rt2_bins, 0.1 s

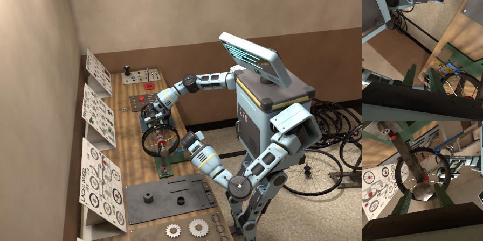R 524 -247 154, 1 100 1, -96 1 27, 58. L 349 -48 193, -36 -70 -61, 87 -1 -50, 32. Base. Camera 711 1093 1166, -20 -79 -58, -97 25 -1

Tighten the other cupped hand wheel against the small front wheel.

0 129 128 128 127 86 129 120 128 128 128 128 128 128 180 128 128 128
